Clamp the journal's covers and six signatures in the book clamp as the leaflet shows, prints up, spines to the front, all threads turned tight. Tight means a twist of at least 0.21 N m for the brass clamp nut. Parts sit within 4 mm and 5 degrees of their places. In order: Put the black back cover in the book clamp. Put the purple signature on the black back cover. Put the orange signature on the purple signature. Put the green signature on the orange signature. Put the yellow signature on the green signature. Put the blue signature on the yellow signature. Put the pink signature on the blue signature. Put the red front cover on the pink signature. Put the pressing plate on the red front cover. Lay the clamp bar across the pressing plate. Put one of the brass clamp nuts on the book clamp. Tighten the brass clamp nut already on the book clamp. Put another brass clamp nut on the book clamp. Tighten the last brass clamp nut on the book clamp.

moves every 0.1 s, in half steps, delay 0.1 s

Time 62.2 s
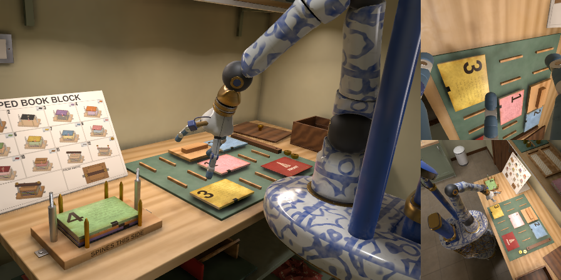C517 R506584492483593531483466592111t500410643i575543644m487507646e573472449

R548528542494502462500e445514506
R551530542491500462500
R554534542489500462500
R555544543489500468500
R555550543489500474500
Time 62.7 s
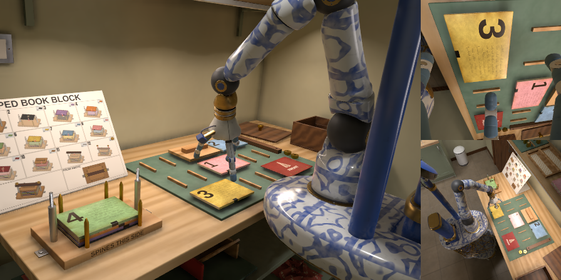C517 R521593503514596524474481595111t500410643i575543644m487507646e557476451

R539548531492500485500
R519542515
R507524504
hold
hold
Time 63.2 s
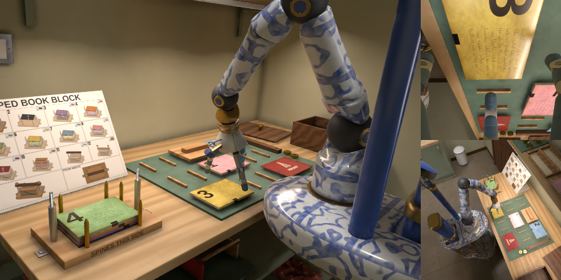C517 R526602508521596521473486595111t500410643i575543644m487507646e548481454

hold
hold
R497514500t500501501
R496530502
R496538502t500500501
R499538501t500498499
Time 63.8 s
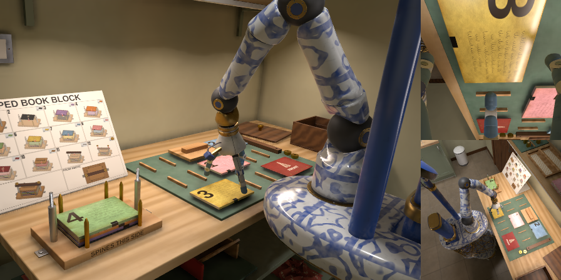C517 R526606508521596521473485595111t500411644i575543644m487507646e543484454

R500534500t500497498
R500528500t500498499
R501514499
hold
R500500500
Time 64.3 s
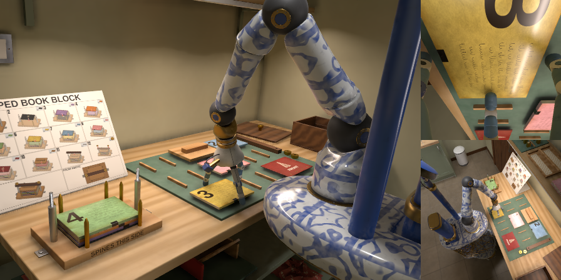C517 R526613508521596521473485595113t500408643i575543644m487507646e539487455

hold
Rt500504501i495497502
Rt500503500i496498501
Rt500503500i496498501
R500498500500502500500t500506502i497498501
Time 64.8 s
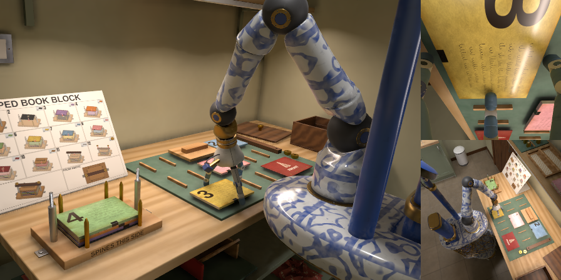C517 R526613508521596521473485595108t500411643i571541645m487507646e539487456

Rt500508503i496498501
R500500500t500509503i496498501
Rt500507501
Rt500507501
Rt500507500i499499500
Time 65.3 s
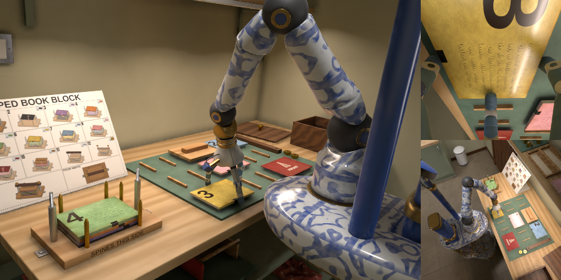C517 R526613508521596521474485595098t500422646i567539646m487507646e539487456

Rt500508501i498498501
Rt500509501i497496501
Rt500511501i495493502
Rt500512501i494491502
R500496500t500514501i494490503
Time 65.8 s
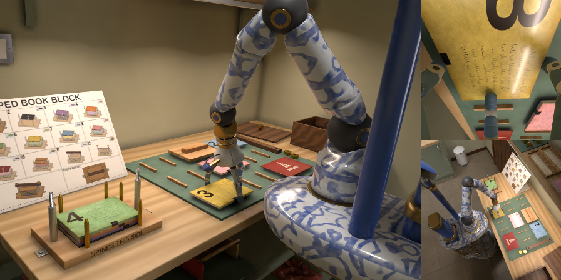C517 R526613508521596521474485595095t500429646i569541645m487507646e539487456

R500486500t500513502i495489503
R500472500
R501458501
R500450500
R500456500
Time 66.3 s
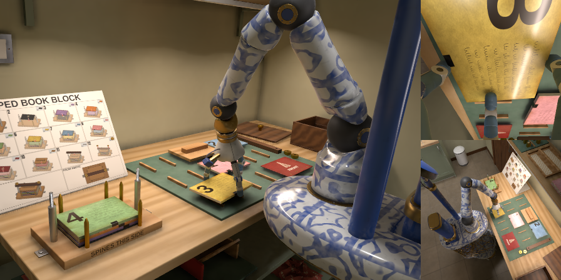C517 R526606508521596520474485595095t500433647i573542644m487507646e546482455

R500468500
R500484500
hold
hold
R499476499
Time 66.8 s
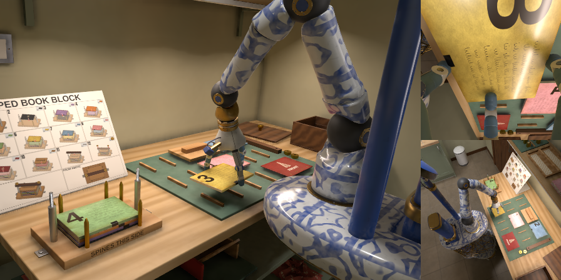C517 R526601508521596520474485595095t500434647i574542644m487507646e549480454

R493450496
R474436481e542482487
R452434466e532490480
R433448452e509500476
R423466442e483512471
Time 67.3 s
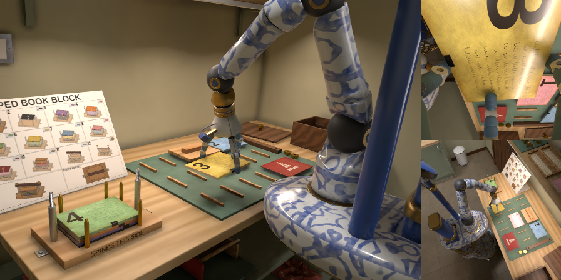C517 R518587502521596520474485595095t500434647i574542644m487507646e557477451

R416478438500500500500
R416478438
R416478438499502501500
R414480437499504501500
R416480438499504501500
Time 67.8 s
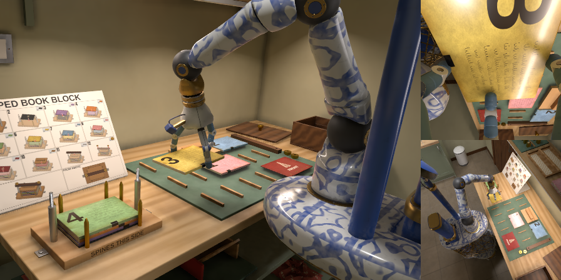C517 R496580486521596520474485596095t500434647i574542644m487507646e548484443

R416480438
R414482437499502501500
R416482438499504501500e454548479
R416482441499504504500
R416482438
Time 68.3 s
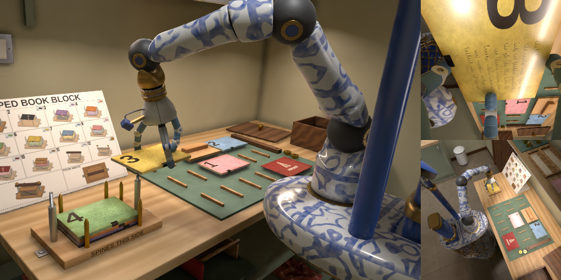C517 R473575469521596520477485596095t500434647i574542644m487507646e535495438

R413484438499504501500
R416492441499504501500
R430518452
R451544465497502503500
R471564481
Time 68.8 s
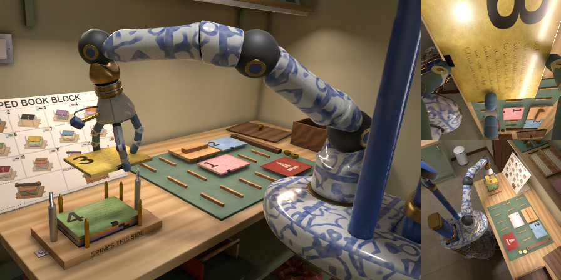C517 R453575453521596519479485597095t500434647i574542644m487507646e520514440

R487574493
R497564500
R501548501
R501524501
R500508500
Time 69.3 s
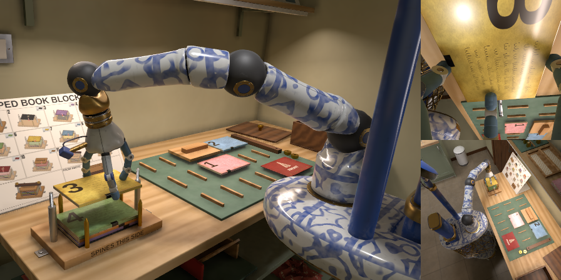C517 R450591452520596518480486597095t500434647i574542644m487507646e518520438

hold
hold
R500516497501502501500
R498536496
R498552496
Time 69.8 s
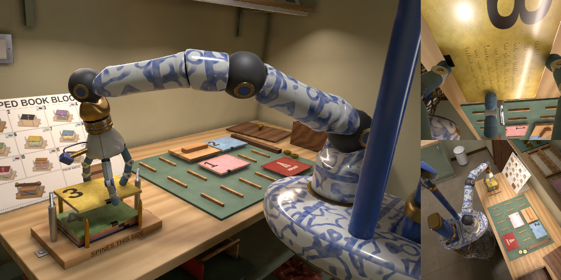C517 R450595451520596518481485597095t500434647i574542644m487507646e518521438

R500554500
R501550501e495522490
R500538500e497518492
R500522500e498510496
R500506500
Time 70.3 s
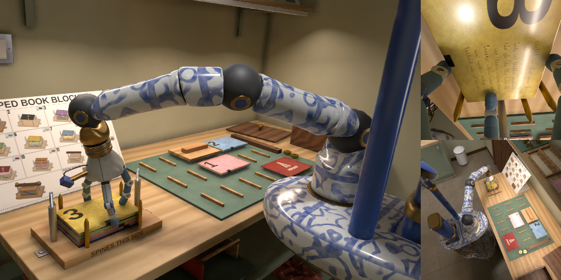C517 R450606451520596518481485597095t500434647i574542644m487507646e516526436

Rt500498500
Rt500495499i494492503m499501500
Rt500495499m499501501
R501498501t500497500
R503496503t500500501m499502501
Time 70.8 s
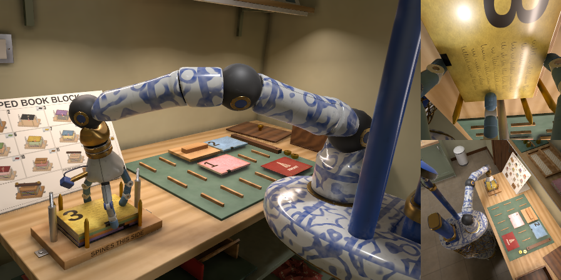C517 R450606451519596518481485597098t500427646i573539644m486508647e516526436

R503500503500502500500t500504502m499502501
R503502503
hold
R501502501t500507500i494495503m501498499
Rt500506500i494494503m502497499
Rm502495498
Rt500500501i504502498m502495498
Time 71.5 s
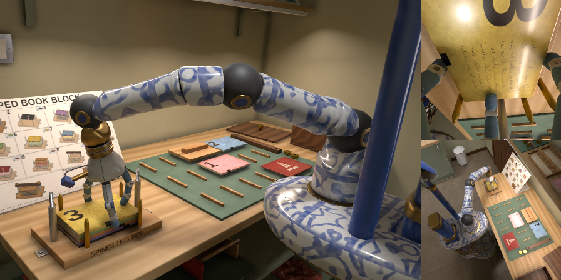C517 R450606452520596518482485597097t500428646i574539644m487508647e517526436

Rt500503502i506504497m502495498
Rt500506503i507504496m501498499
Rt500506503i504503497m500502501
Ri499500500m498506502
Rt500500501i497498502m497508503
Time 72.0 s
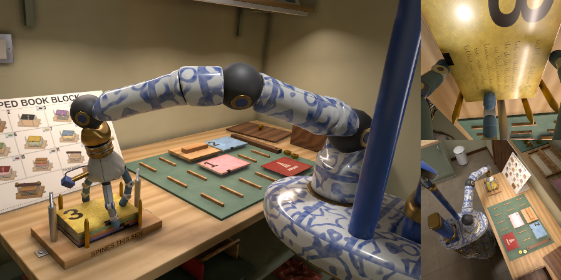C517 R450606452520596518482485597098t500432649i580543641m488506645e517526436

Rt500494499m496509503
hold
Rt500491498i497498502m499497500
Rt500493498i496497502m500493499
Rt500493498i495497502m502491498
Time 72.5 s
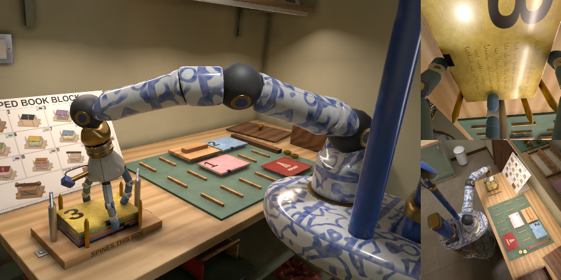C517 R450606452520596518482485597105t500423647i577541643m486510647e517526436

R501502499t500494499i498498501m503490498
Rt500496499i500501500m504493498
R501498499t500492497i502501499m504496498
R501478499t500491496i502502498m502501499
R500452500t500492497i502501499m500506501
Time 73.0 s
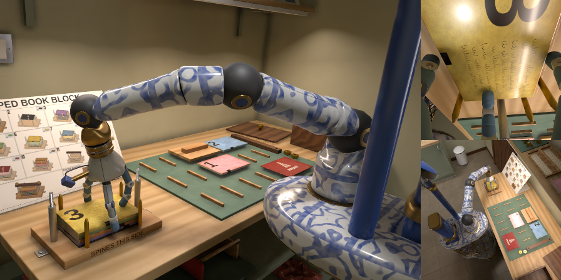C517 R450605452520596518482485597107t500413644i577541643m490502645e517525436

R500424500i500501501m498506502
R500406503i499501502m497504502
R506402514499500504500i498501502
R515408531500500508500t500501500
R529434557501498517500i498501501
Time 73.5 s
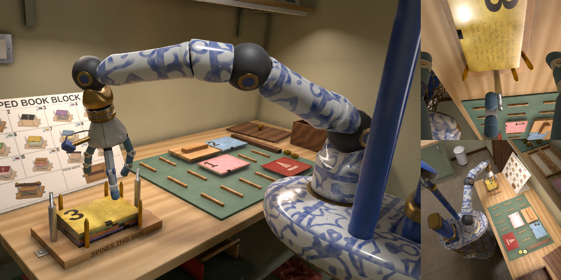C517 R452581455516597518482485597113t500409643i576542644m487508647e522512438

R540462581501498525500t500501501e575404493
R549480592503498530500t500501501
R550490593508498529500
R549494594511500529500
R547494596512500528500
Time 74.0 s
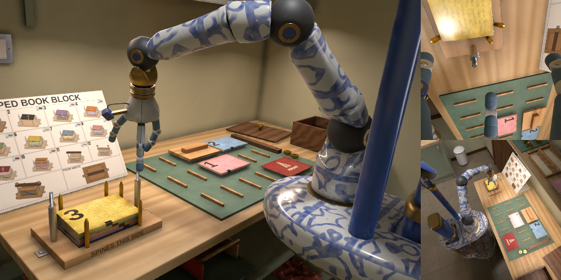C517 R463576478490597521486477596112t500410644i575543644m487508647e542489440

R547496596514500526500
R549496594517500526500
R546496594519502526500
R546498594524502525500
R546500594526504522500
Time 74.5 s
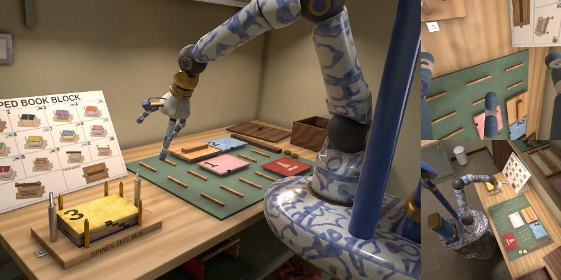C517 R475575504468588536494461592112t500410644i575543644m487508647e555478446

R546500594526504519500
R545500596525504512500
R543500597524506506500
R542502596524506501500
R543502595521506495500
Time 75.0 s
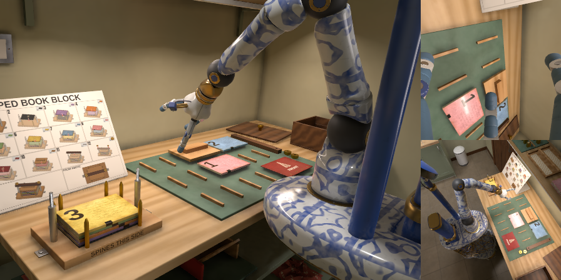C517 R487575530462574555502441581112t500410644i575543644m487508647e555478449

R545504596517508491500
R543508595512508487500
R540508595508506483500
R542510596503504479500
R542512596499504475500
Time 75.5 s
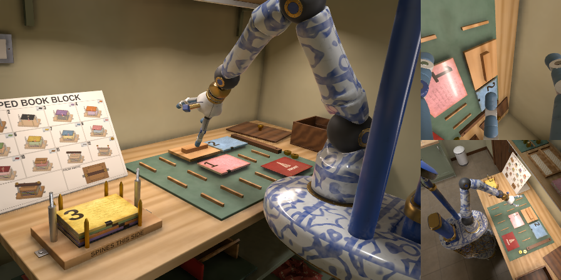C517 R499577556475573564498434575112t500410644i575543644m487508647e546481461

R542514596495504473500
R540518595489504474500
R542520596485502475500
R543520597482502475500
R543522595481502477500
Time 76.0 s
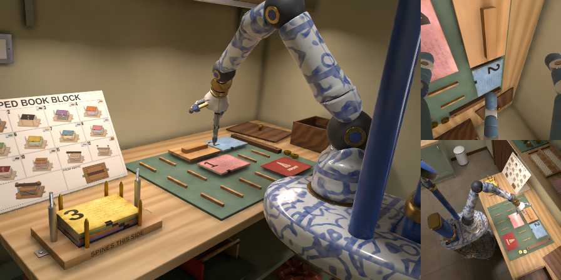C517 R511582582496583555484445582112t500410644i575543644m487508647e542486485

R543524595481500479500
R543526597479500481500
R543526597478500482500
R543528597477500484500
R542528596478498485500
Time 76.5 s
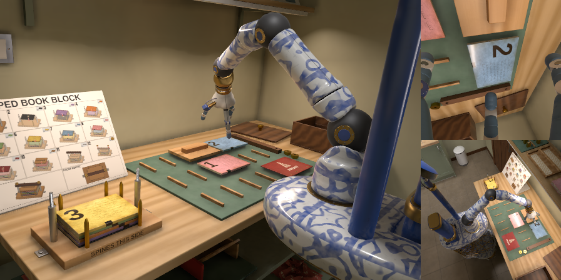C517 R523590607513592537476467591112t500410644i575543644m487508647e542502513

R540528595478498488500
R536528582483500492500
R533528574488500495500
R523530554494498497500
R512536531497498500500
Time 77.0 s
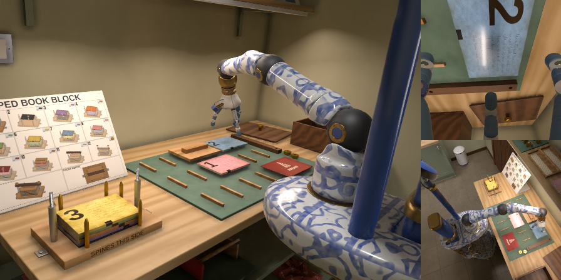C517 R532598627520595522473484595112t500410644i575543644m487508647e550532537

R503528514500500500500
hold
R499502501
hold
hold
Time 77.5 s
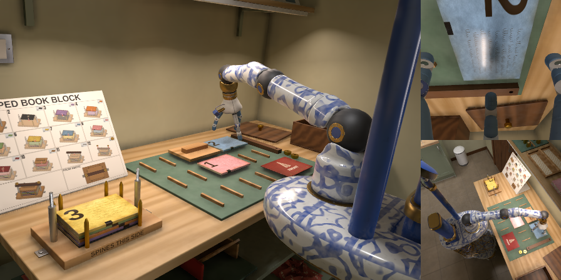C517 R533602628520596522473484595112t500410644i575543644m487508647e552538539

R500512500t500498499
R500528497
R500538497
R500540497
R500536500501500501500
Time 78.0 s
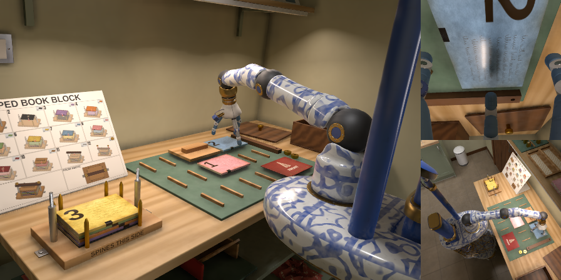C517 R533610628520596522473484595113t500408643i575543644m487508647e551539539

R500526500
R500512500
hold
R500500500
hold
Rt500504501i496498502
Rt500503501i497498501
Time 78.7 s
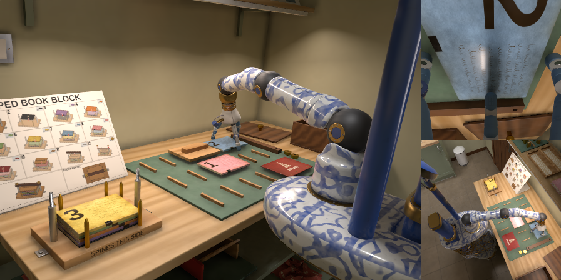C517 R533613628519595523473483595112t500409643i575543645m487508647e550540539

Rt500503501
Rt500505501i498499500
Ri498499501
Rt500506502i497499501
Rt500507502i497498501
Rt500508502i498499500
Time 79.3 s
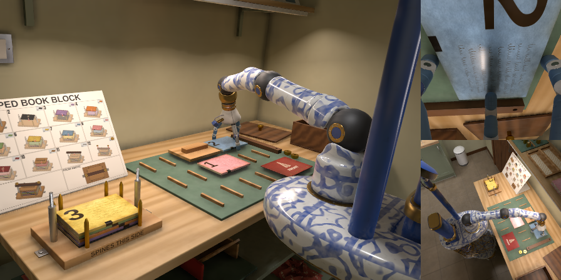C517 R533613628519595523473483595103t500417645i570540646m487508647e550540539

Ri498499500
Rt500506500i498499500
Rt500505500
Ri497497501
Rt500506500i496495502
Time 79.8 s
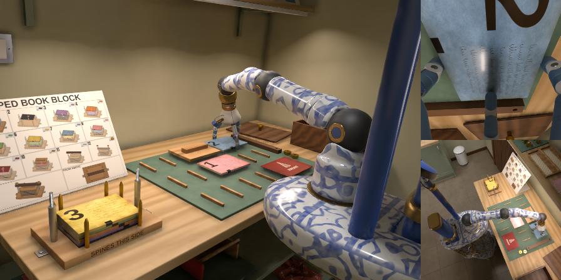C517 R533613628519595523473483595097t500425646i568541646m487508647e550540539

R500496500t500507500i495494502
R500486500t500509501i494492503
R500472500t500513501i494491503
R501458499
R500450500
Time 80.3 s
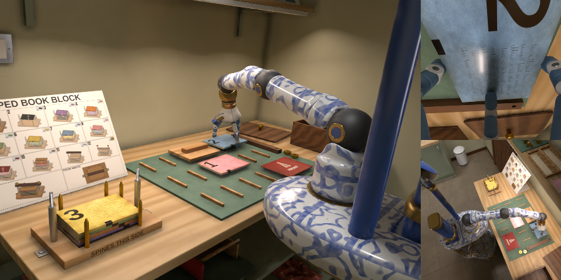C517 R533609628519595523473483595095t500430646i570541645m487508647e550537539

R500454500t500503502i495495502
R500468500t500506503i493493503
R500482500t500506503i493492503
Rt500506503i494491503
Rt500506502i494490503
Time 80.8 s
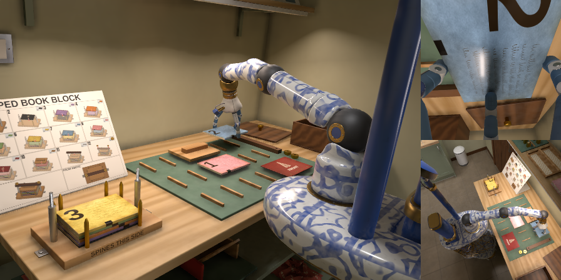C517 R532600628519595523473483595095t500430647i570542645m487508647e551535538

Rt500507501i495489503
R498498496
R491496478
R479492456
R466486431
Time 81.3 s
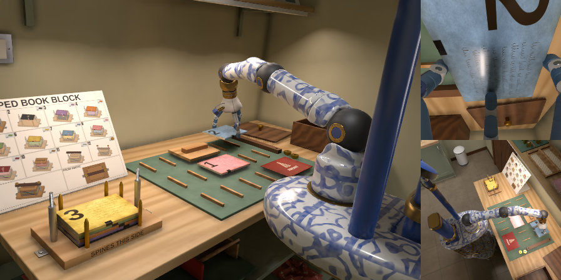C517 R531600625519595523473483595096t500430647i572540645m487508647e548527534

R460482414
R455482404499500499500e460426425
R454482400e463438425
R454482400
R457482403
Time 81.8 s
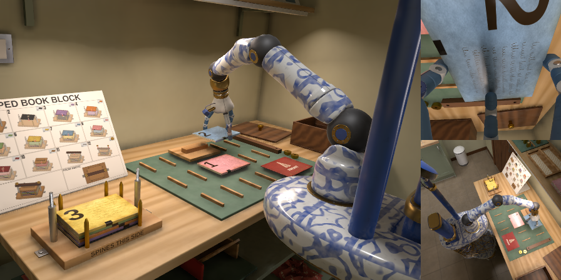C517 R520596601519595523473482595096t500430647i572540645m487508647e539507515

R455482404
R454482403497502500500
R454482403
R455482404
R454482406
